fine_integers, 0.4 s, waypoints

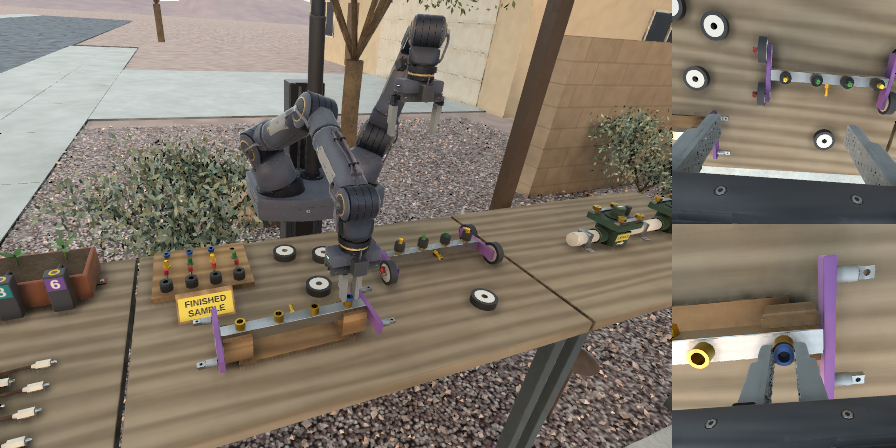R 649 -123 105, 0 0 -100, -1 100 0, 18. L 430 114 408, 0 0 -100, 0 100 0, 110. Base. Camera 1260 -419 641, -82 34 -47, 35 93 6
64867,-12330,10524,-165,31382,-41,1777,42983,11384,40783,2,-31397,15,11000,0,0,0

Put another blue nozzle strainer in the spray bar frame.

64761,-12406,10693,-165,31371,-38,2839,42997,11364,40788,2,-31411,13,11000,2,2,1
